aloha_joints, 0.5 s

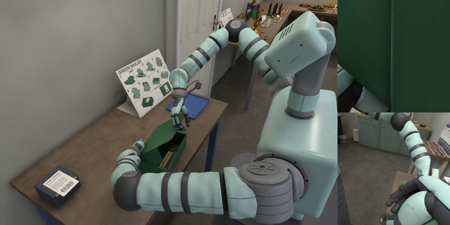R joints 121 54 -124 106 -18 50 116, 381 -58 239, -54 8 -84, 23 97 -6, 13, tips 13 26 104, 18 52 105, 3 51 105. L joints 77 37 -97 73 42 15 -12, 600 5 67, 65 -31 -70, 16 95 -28, 22, tips 13 -22 104, 18 -56 106, 4 -57 105. Torso joints 255. Base. Camera 105 578 804, 39 -71 -58, -88 -48 0
[1.344, 0.649, -1.702, 1.272, 0.726, 0.257, -0.213, 0.27, 0.013, -0.022, 0.104, 0.018, -0.056, 0.106, 0.004, -0.057, 0.105, 2.105, 0.944, -2.159, 1.842, -0.311, 0.877, 2.027, 0.16, 0.013, 0.026, 0.104, 0.018, 0.052, 0.105, 0.003, 0.051, 0.105, 0.255, 0.000, 0.000, 0.000]

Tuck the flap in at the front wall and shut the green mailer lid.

[1.344, 0.647, -1.703, 1.268, 0.725, 0.261, -0.213, 0.28, 0.013, -0.021, 0.104, 0.018, -0.056, 0.106, 0.004, -0.056, 0.105, 2.011, 0.933, -2.172, 1.917, -0.298, 0.724, 2.013, 0.00, 0.015, 0.049, 0.096, 0.017, 0.036, 0.100, 0.004, 0.042, 0.103, 0.255, 0.000, 0.000, 0.000]
